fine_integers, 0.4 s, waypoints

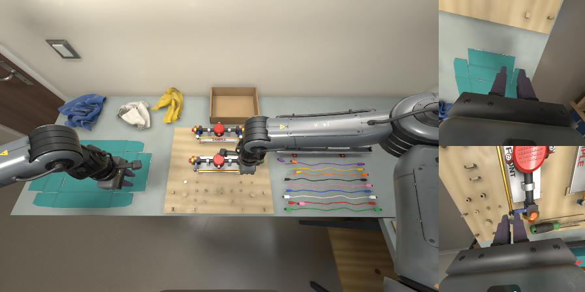R 409 -101 113, 0 0 -100, 100 0 0, 12. L 349 331 172, 0 0 -100, -100 1 0, 25. Base. Head 0 66. Camera 219 0 764, 41 0 -91, 0 -100 0
40918,-10064,11268,22233,22174,-70,1171,34858,33137,17185,-22106,22278,-36,2490,0,0,0,-23,11520

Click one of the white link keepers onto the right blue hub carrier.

40969,-9949,10977,22294,22086,-62,17,34829,33115,17151,-22107,22285,-32,2490,-3,-8,-2,-26,11522
